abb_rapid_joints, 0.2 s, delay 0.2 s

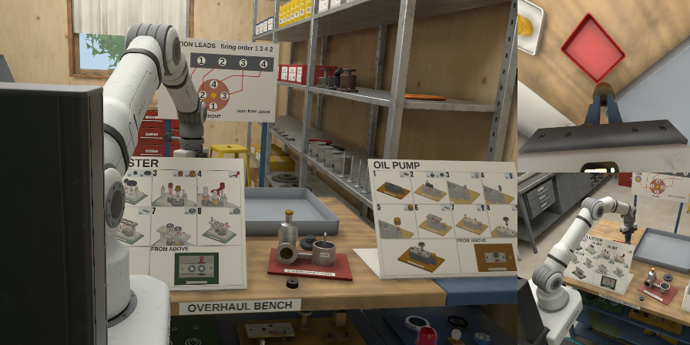R joints 15 51 69 0 60 -68, 710 -174 124, -1 0 -100, 80 -60 -1, 12. Torso joints 562. Base. Camera -598 -145 476, 96 -17 -22, -16 -99 5
MoveAbsJ [14.9,51.4,69.0,-0.4,60.2,-67.8], vmax, fine, tool0;
g_MoveTo 12.0;
Set_torso [561.6];
Set_base [0.0,0.0,0.0];

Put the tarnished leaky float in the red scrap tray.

MoveAbsJ [8.8,56.0,64.2,-0.1,60.3,-61.9], vmax, fine, tool0;
g_MoveTo 8.6;
